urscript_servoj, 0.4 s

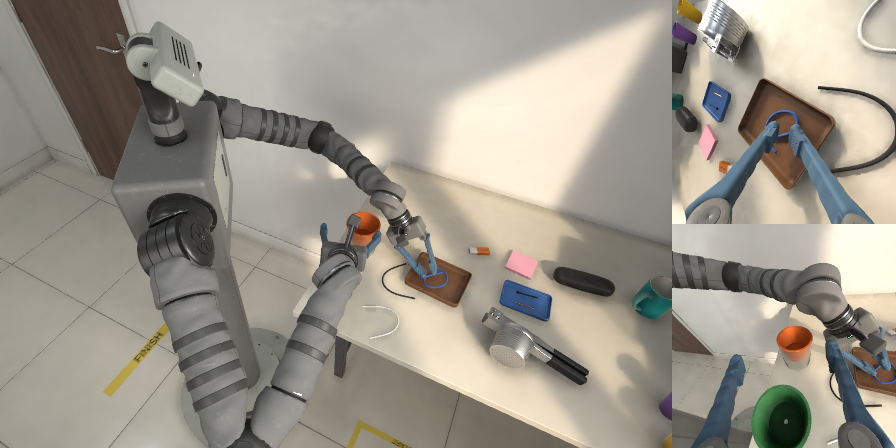R joints 25 63 -30 139 -105 53 -32, 402 -88 192, 28 86 -44, 95 -31 -1, 124. L joints 66 14 -79 87 -149 66 -57, 629 -112 34, 45 -46 -77, -77 24 -59, 16. Camera 249 -767 944, 12 69 -72, 99 -15 2
servoj([0.4380, 1.0938, -0.5169, 2.4219, -1.8297, 0.9163, -0.5525]) # right
rq_move(0) # right
servoj([1.1516, 0.2523, -1.3863, 1.5100, -2.6090, 1.1581, -0.9936]) # left
rq_move(222) # left

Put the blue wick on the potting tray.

servoj([1.2291, 0.2702, -1.3726, 1.5692, -2.5714, 1.2354, -0.9950]) # left
rq_move(203) # left
